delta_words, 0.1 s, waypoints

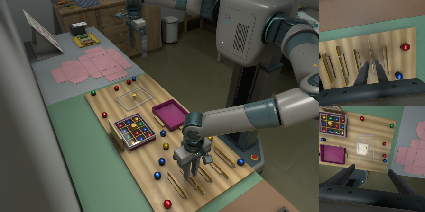R -127 525 1089, 0 100 0, -52 0 85, 128. L 95 748 484, 0 100 0, -85 0 -52, 26. Base. Camera 791, -2 64 77, 100 3 0

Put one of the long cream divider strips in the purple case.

R left 1 L down 3 near 1 tipaway 0 B500500500
